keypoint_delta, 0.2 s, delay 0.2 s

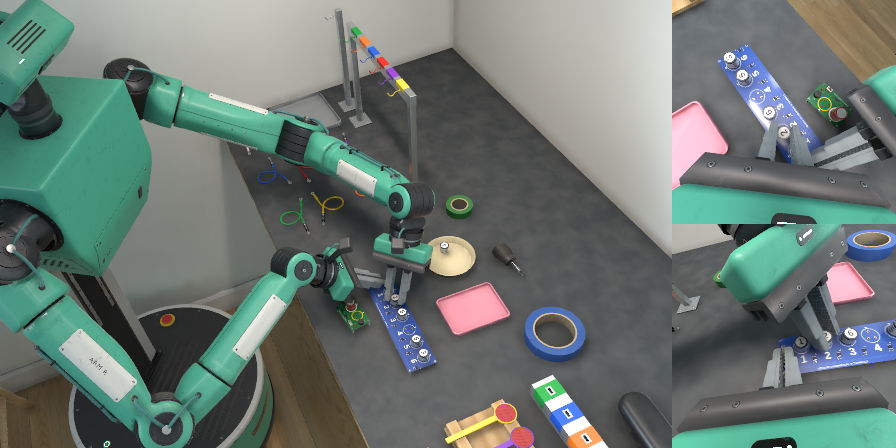R -36 1118 881, 74 62 26, 33 0 -94, 4. L 4 1111 831, -21 86 -46, -90 1 44, 19. Camera 1146, -8 73 68, 99 11 0

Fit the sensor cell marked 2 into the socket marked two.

R500500500502500495499500504 L500509500516501493484502509
